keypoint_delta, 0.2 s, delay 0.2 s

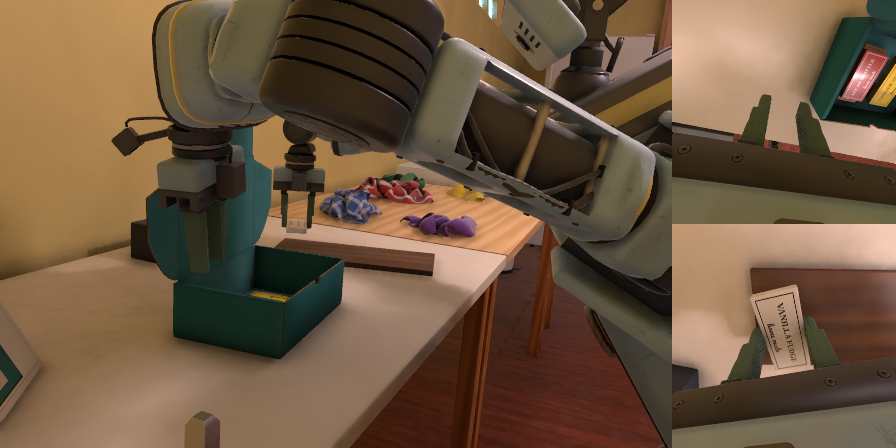R -69 290 1352, 0 100 -1, 100 0 6, 44. L -136 196 696, 5 99 12, 30 -13 95, 30. Base. Camera 1135, 1 21 98, 100 -6 0

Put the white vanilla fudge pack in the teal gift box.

R522475440507500491495500511 L500500500 B500500500
